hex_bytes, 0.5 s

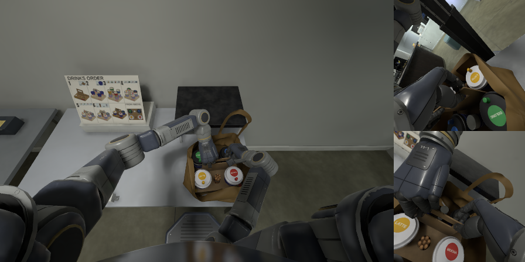R 155 686 299, -21 98 -2, -13 0 99, 0, tips 15 40 124, 25 52 125, 7 52 125, -10 43 56, -22 42 51. L 54 689 283, 21 98 2, -13 1 99, 0, tips 13 -38 124, 27 -50 125, 7 -51 125, -10 -43 56, -22 -42 51. Base. Head 0 56. Camera 884, 0 83 56, 100 0 0

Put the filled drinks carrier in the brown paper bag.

7EA7C67FB7AF7EC92CFFF8008008008008008008008008008008008008008008007EF83080583B800919FFF8067F48017F780C7FF80480080C800800800800800800800800800800800
